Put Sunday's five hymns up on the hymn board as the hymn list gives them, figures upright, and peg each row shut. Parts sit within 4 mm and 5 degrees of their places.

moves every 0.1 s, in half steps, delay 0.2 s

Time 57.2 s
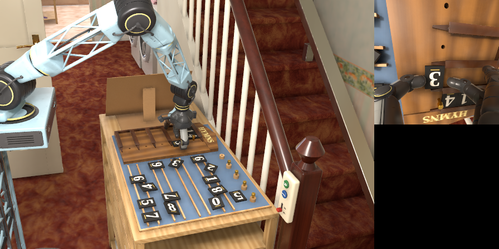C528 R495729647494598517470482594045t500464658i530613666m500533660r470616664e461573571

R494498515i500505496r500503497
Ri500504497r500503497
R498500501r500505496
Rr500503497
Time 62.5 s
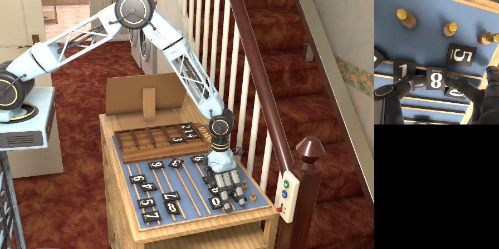C528 R533733561501600498545497410037t500468658i530614666m500528660r470614666e461573577

R500500500i500492505m500491497r500492505
R500498500i500492505m500492497r500492505
R500484503i500492504m500493497r500492505
R498464507t500504498i500495502r500492504
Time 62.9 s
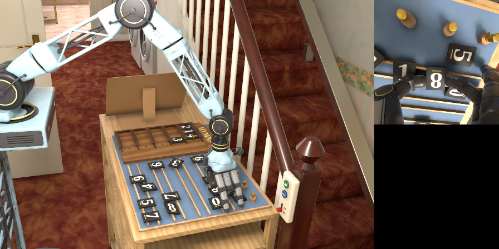C528 R534733561501600497545497411036t500468658i530605671m500527660r470609669e461573577

R489454524500490500500i500497501
R473462553499470498500t500504499i500498501r500497501
R462476577499446498500i500499500m500494498r500496502
R458488588496424498500r500497501e472464510
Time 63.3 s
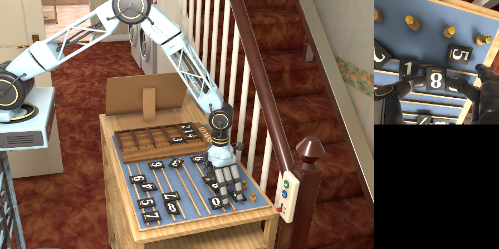C528 R532726564502600497549496413037t500468658i530598675m500527660r470600674e457566580

R458496588496408498500e476470502
R457498587496398498500i500502499r500501500
R457498587499392498500
R457498587500390497500i500502499r500502499
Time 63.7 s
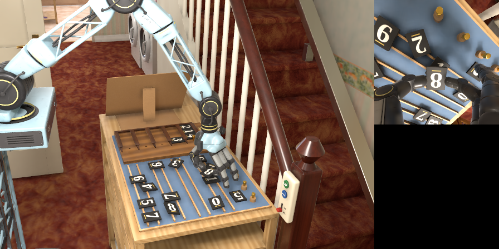C528 R524724582506600497588493453036t500468658i530597675m500527661r470597675e451559581

R459500585500392497500
R459500585502392496500
R458500588503390497500
R460500584504390499500
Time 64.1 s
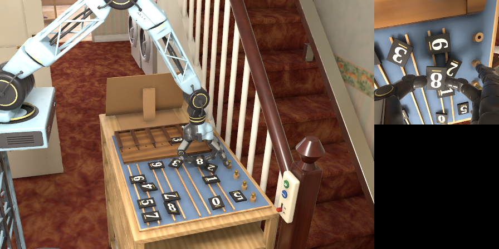C528 R515723600510600502595490528036t500468658i530599674m500527661r470599674e449556577

R460502584504392499500
R461502586504392499500
R462502583506396501500e529538440
R465504577507402502500
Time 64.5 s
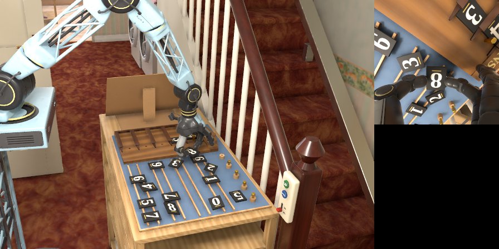C528 R507723618507599511547487587036t500468658i530599674m500527661r470599674e451559569

R472508561507414502500
R480512545504432502500
R489510527504456502500
R496506511501480502500
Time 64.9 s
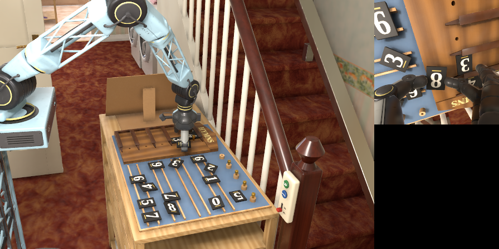C528 R500724632498599516483484597036t500468658i530599674m500527661r470599674e458568561

R500502500501496502500
hold
hold
R498512501
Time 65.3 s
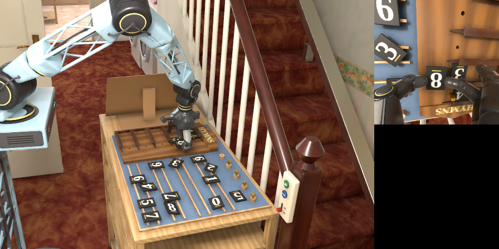C528 R499725635495598517469483594036t500468658i530599674m500527661r470599674e459570559

R497524505500502500500
R498526507
R500518503t500503499i500501500m500496499
R500508500t500501500m500498500
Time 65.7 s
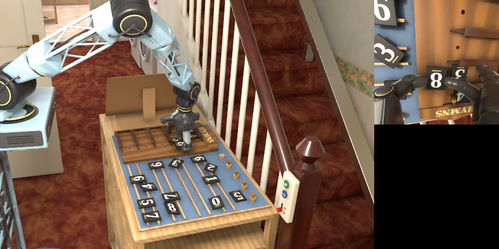C528 R499728635494598517470482594036t500468658i530599674m500527661r470599674e461573561

Rt500499500i500499500m500501500
Ri500499500
Rt500498500m500502500
Rt500498500m500502500
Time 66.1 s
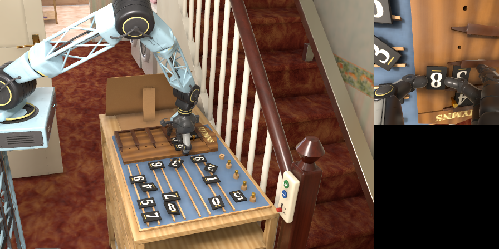C528 R499729636495598517471482594037t500468658i530599674m500528661r470600674e461573561

Rt500496500m500504500
Rt500497500
Rt500498500
hold
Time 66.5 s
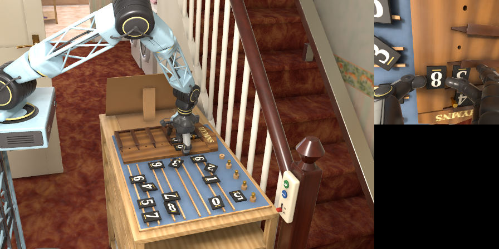C528 R499729636495598517471482594043t500465658i530599674m500531661r470600674e461573561

hold
R498500504
R496498508
R494498515
R494500518
R492500525500498500500i500509495m500501500r500509495
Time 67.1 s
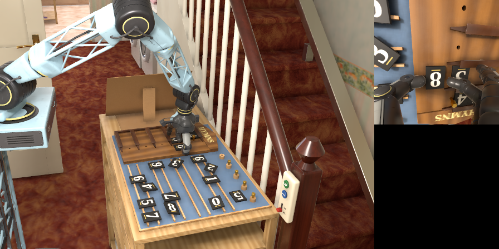C528 R498729637495598517471482594045t500464658i530599674m500532661r470600674e461573562

R488500533i500512493r500513492
R487498541t500501500
R485500545i500510494m500500499r500510493
R489500540i500507495r500507495
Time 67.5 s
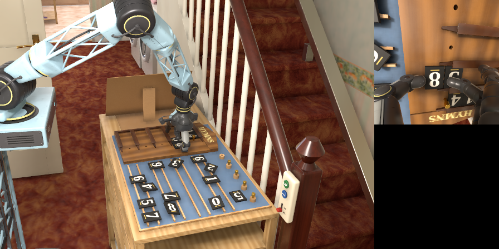C528 R496729642494598517470482594046t500464658i530608669m500533661r470608669e461573567

R488500533i500508495r500507496
R492498522i500507495r500505496
R494498515r500504497
R498500507i500503498r500502498
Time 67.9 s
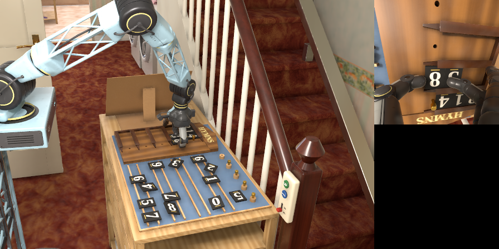C528 R494729649494598517470482594045t500465658i530616664m500533660r470617663e461573572

Ri500502498r500502498
Rr500502498
Ri500500499r500502498
R500498500t500499500i500502498m500501500
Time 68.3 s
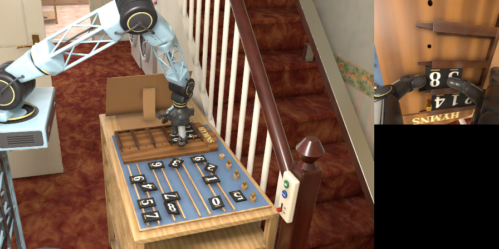C528 R494729651494598517470482594044t500465658i530622660m500533660r470617664e461573574

R499488498i500503498r500505496
R499476493499504498500
R500470472499520498500i500505496m500501500
R500470446499538498500i500505495r500505496
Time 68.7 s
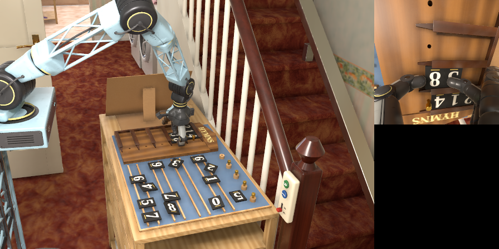C528 R493728651494598517470482594045t500465658i530618663m500533660r470615665e461572573

R496478413497560500500r500505496
R494486394497578500500i500503497r500505496
R495494386497592500500i500505496r500505496
R496500384496598501500i500505496
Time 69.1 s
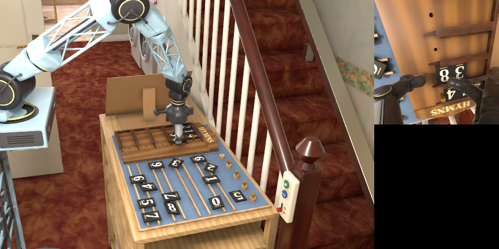C528 R493723638500599516501484599046t500464658i530620661m500534660r470620661e452559572

R496500384497600503500i500504496
R495500386495600504500i500501499r500502498
R493500384495600504500i500501499
R496500384495600504500i500503497
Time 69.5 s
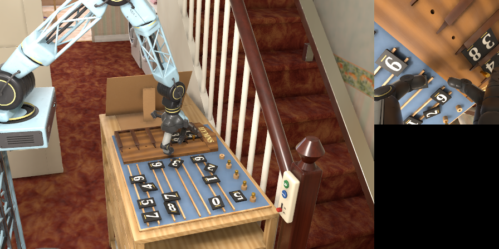C528 R492723615508599511565486575047t500464658i530623658m500534660r470623659e444550576

R497500386497600503500r500503497
R497500386498600504500
R496500384499600506500
R498502383499600506500
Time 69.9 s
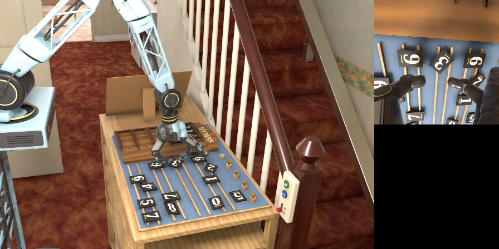C528 R492723591510599502599490514047t500464658i530622659m500534660r470623659e440547578

R498502383499600506500
R496502387501600504500e508508475
R498502399503594503500
R499506413503586503500
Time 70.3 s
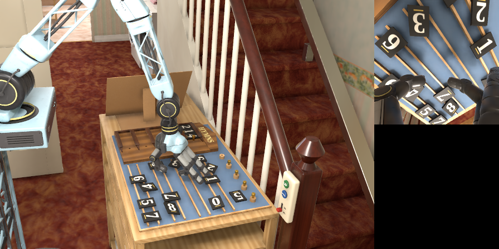C528 R491723570506600497588493453047t500464658i530622659m500534660r470622659e441547575

R501510438501570502500
R500512462501552502500
R499508483500528500500
hold
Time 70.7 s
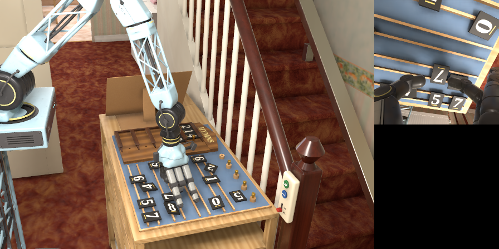C528 R491725551501600497540497408047t500464658i530622659m500534660r470622659e444550570

hold
hold
R500514500
R499528498500500500500
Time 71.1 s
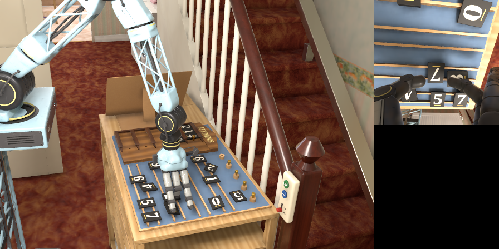C528 R491725550501600497532497405047t500464658i530622659m500534660r470622659e444551570

R500534500
R500526500
R500518500
R500510500
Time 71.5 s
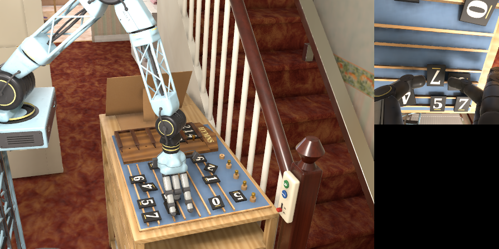C528 R491730550501600497532497405047t500464658i530622659m500534660r470622659e447554569

R500506500
hold
hold
Ri500503497m500498500r500502498
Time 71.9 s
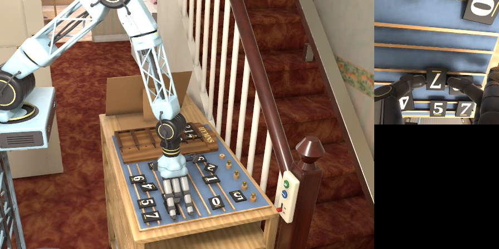C528 R491732550501600497532497405047t500464658i530622659m500534660r470622659e449556569

Rt500504500m500495500
hold
Rt500503500i500503497m500495500
Rt500504500m500495500
Rt500505500m500495500
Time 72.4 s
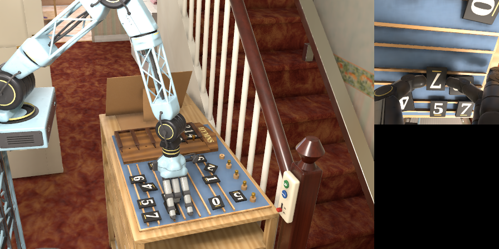C528 R491732550501600497532497405039t500467658i530621660m500529660r470621660e449556569

Rm500495500
Rt500501499i500503497m500497499
Rt500503498i500501499m500494497r500500499
Rt500504497i500496503m500491495r500495504
Ri500493505r500492506
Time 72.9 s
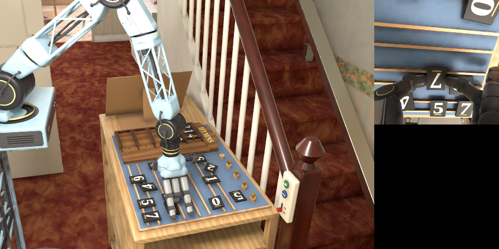C528 R491732550501600497532497405036t500468659i530620661m500528661r470621660e449556569

Rt500506498i500493506m500491496r500493505
Ri500496503r500496503
Ri500498501r500499501
hold
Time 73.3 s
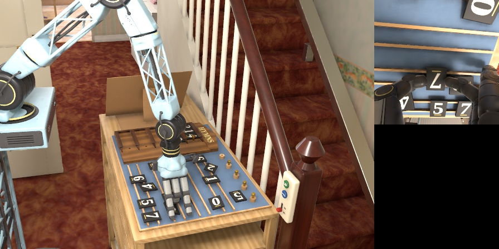C528 R491732550501600497532497405036t500468658i530610669m500527660r470609670e449556569

R500500500i500498501r500499500
R500496500t500505498i500496503m500492497
R500490500i500494503r500499501
R500474503i500496502m500493498r500494503
